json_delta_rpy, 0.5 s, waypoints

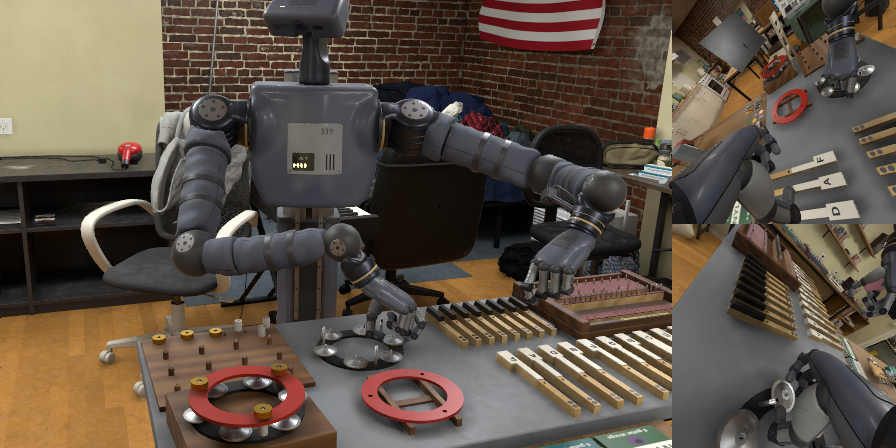R 444 140 6, 9 0 -100, 22 98 2, 22, tips 16 21 106, 17 71 108, 6 44 65, -10 41 58, -21 41 52. L 559 385 132, 0 0 -100, -50 87 0, 31, tips 16 -15 107, 16 -79 108, 6 -44 74, -9 -40 66, -21 -39 59. Base. Camera 1655 -98 584, -96 9 -27, 9 100 3

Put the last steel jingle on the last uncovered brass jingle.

{"right": {"position": {"x": 0.2, "y": -0.1, "z": 0.1}, "grip": 0.29, "thumb": {"thumb_x": -2.6, "thumb_y": -4.5, "thumb_z": 0.2}, "index": {"index_x": -1.1, "index_y": 5.1, "index_z": 0.0}, "middle": {"middle_x": 0.0, "middle_y": 0.0, "middle_z": -0.1}, "ring": {"ring_x": -0.1, "ring_y": 0.1, "ring_z": -0.3}, "little": {"little_x": 0.3, "little_y": 0.0, "little_z": 0.0}}, "left": {"position": {"x": 0.0, "y": -0.1, "z": 0.0}, "thumb": {"thumb_x": -0.1, "thumb_y": 0.2, "thumb_z": -0.1}, "index": {"index_x": -0.4, "index_y": -0.1, "index_z": 0.0}, "middle": {"middle_x": 0.0, "middle_y": 0.1, "middle_z": -0.4}, "ring": {"ring_x": 0.0, "ring_y": -0.1, "ring_z": 0.0}, "little": {"little_x": 0.1, "little_y": 0.0, "little_z": 0.0}}}
